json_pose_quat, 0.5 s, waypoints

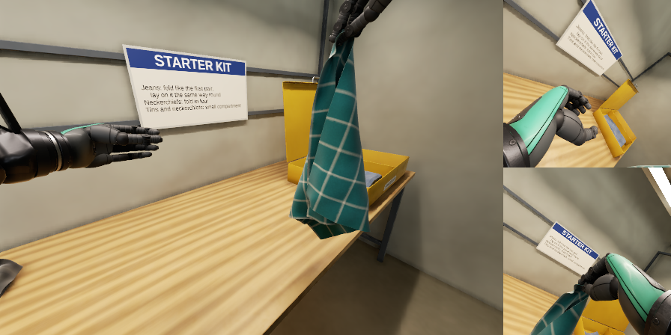R 571 -76 1420, 51 48 -72, 53 48 70, 0, tips 14 43 124, 25 49 125, 4 49 126, -13 47 122, -28 49 110. L 495 281 1250, 64 -76 -14, -76 -65 0, 36, tips 15 -21 124, 21 -72 125, 4 -72 125, -13 -73 122, -28 -74 110. Base. Head 10 12. Camera 161 16 1316, 92 17 -35, 17 -99 -3
{"right": {"position": [0.571, -0.076, 1.420], "rotation": [0.147, 0.374, 0.848, 0.347], "gripper": 0.000, "thumb": [0.014, 0.043, 0.124], "index": [0.025, 0.049, 0.125], "middle": [0.004, 0.049, 0.126], "ring": [-0.013, 0.047, 0.122], "little": [-0.028, 0.049, 0.110]}, "left": {"position": [0.495, 0.281, 1.250], "rotation": [0.277, 0.686, -0.317, 0.594], "gripper": 0.036, "thumb": [0.015, -0.021, 0.124], "index": [0.021, -0.072, 0.125], "middle": [0.004, -0.072, 0.125], "ring": [-0.013, -0.073, 0.122], "little": [-0.028, -0.074, 0.110]}, "base": [0.000, 0.000, 0.000], "head": [0.173, 0.210]}

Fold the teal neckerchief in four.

{"right": {"position": [0.570, -0.074, 1.419], "rotation": [0.088, 0.240, 0.893, 0.371], "thumb": [0.018, 0.064, 0.115], "index": [0.019, 0.036, 0.120], "middle": [0.005, 0.041, 0.122]}, "left": {"index": [0.021, -0.073, 0.125]}}
